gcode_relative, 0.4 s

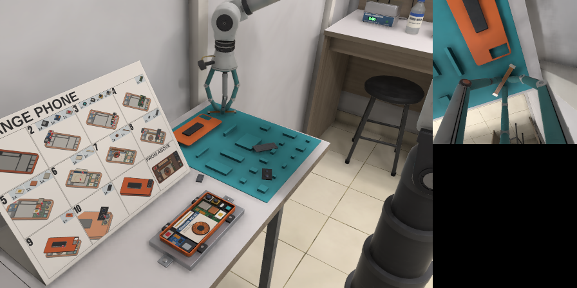R 615 -262 15, 1 0 -100, 61 -79 0, 17, tips 0 -14 199, 13 8 199, -13 7 199. Base. Camera 50 680 626, 43 -70 -56, -84 -54 3

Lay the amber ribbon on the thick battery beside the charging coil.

G91 G1 X0.0 Y0.0 Z0.0 A0.0 B0.0 C0.0 S6.0
M100 (thumb) 0.0 5.6 0.0
M100 (index) -5.9 -2.8 0.0
M100 (middle) 5.2 -2.6 0.1
